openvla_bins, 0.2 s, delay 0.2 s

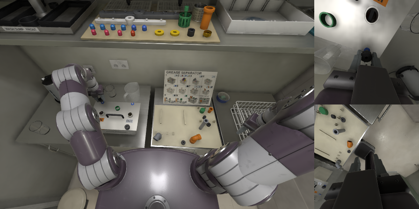R 404 140 560, 0 55 83, 69 60 -40, 42. L -396 -36 862, 0 56 83, -99 12 -8, 32. Base. Camera 901, 0 -55 -83

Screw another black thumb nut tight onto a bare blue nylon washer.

128 128 128 128 128 128 114 128 128 128 128 128 128 59 128 128 128
